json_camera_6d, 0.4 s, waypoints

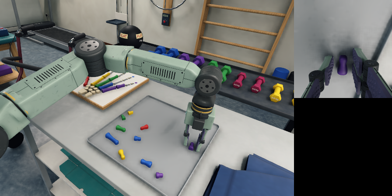R 159 155 661, -5 83 56, 95 21 -23, 30. Base. Camera 511, 5 -83 -55
{"arm": {"position": [0.159, 0.155, 0.661], "rotation": [0.305, -0.518, 0.799, 0.951, 0.210, -0.226], "gripper": 0.030}, "base": [0.000, 0.000, 0.000]}

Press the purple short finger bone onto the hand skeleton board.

{"arm": {"position": [0.159, 0.155, 0.661], "rotation": [0.302, -0.519, 0.800, 0.952, 0.204, -0.227], "gripper": 0.000}, "base": [0.000, 0.000, 0.000]}
